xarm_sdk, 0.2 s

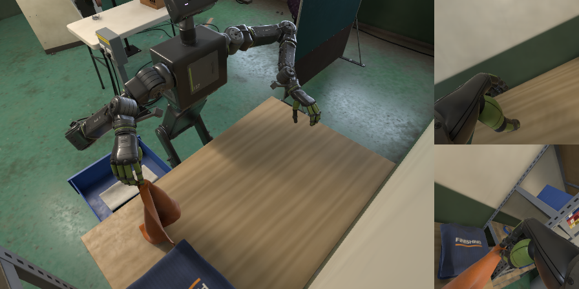R 373 -489 1204, 39 -23 -89, 74 -50 46, 0, tips 15 35 124, 22 49 125, 4 47 126, -13 47 122, -27 49 109. L 478 231 1011, 42 -28 -86, -90 0 -44, 70, tips 15 -4 125, 21 -89 125, 4 -89 125, -12 -90 122, -27 -90 109. Base. Camera 860 -594 1849, -50 42 -76, 68 73 -5
right.set_servo_cartesian([373.3, -489.5, 1204.5, 152.8, -1.4, 56.8])
right.set_gripper_position(0)
right.move_thumb(14.5, 34.5, 123.9)
right.move_index(21.8, 49.4, 125.4)
right.move_middle(3.5, 47.2, 125.5)
right.move_ring(-12.6, 47.2, 121.6)
right.move_little(-27.2, 49.2, 108.8)
left.set_servo_cartesian([477.7, 230.8, 1011.1, -153.2, -14.9, -97.2])
left.set_gripper_position(616)
left.move_thumb(14.9, -4.4, 124.6)
left.move_index(21.1, -89.2, 125.3)
left.move_middle(3.9, -88.8, 124.7)
left.move_ring(-12.3, -90.0, 121.5)
left.move_little(-27.3, -89.5, 109.1)
base.move(0.0, 0.0, 0.0)

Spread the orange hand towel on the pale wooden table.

right.set_servo_cartesian([377.5, -469.5, 1225.1, 150.6, -1.7, 59.2])
right.move_thumb(19.3, 67.6, 108.1)
right.move_index(18.7, 29.2, 115.7)
right.move_middle(4.7, 37.7, 120.1)
right.move_ring(-12.6, 47.6, 121.8)
right.move_little(-27.1, 49.3, 108.8)
left.set_servo_cartesian([477.7, 230.6, 1011.2, -153.1, -15.0, -97.2])
left.set_gripper_position(621)
left.move_thumb(14.9, -4.5, 124.6)
left.move_index(21.1, -89.6, 125.1)
left.move_middle(4.0, -88.9, 124.7)
left.move_ring(-12.3, -90.2, 121.5)
left.move_little(-27.7, -91.7, 108.9)
base.move(-0.1, 0.0, 0.0)
